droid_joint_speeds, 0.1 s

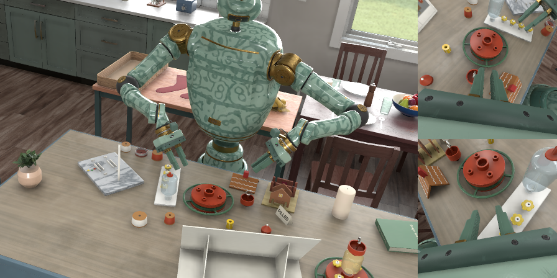R joints 59 24 -68 97 -131 64 -33, 487 45 892, 16 67 -72, 97 -23 1, 32. L joints -10 71 10 123 -106 62 -47, 425 311 959, 44 -56 -71, -79 -62 -1, 13. Torso joints 322. Base. Camera 1774 768 1855, -78 -38 -50, -49 87 11

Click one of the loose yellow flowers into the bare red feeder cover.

[-0.20, 0.50, 0.08, 0.41, 0.00, -0.07, 0.09, 0.71, 0.00, 0.00, 0.00, -0.01, 0.01, 0.00, -0.01, 0.88, 0.000, 0.000, 0.000, 0.00]
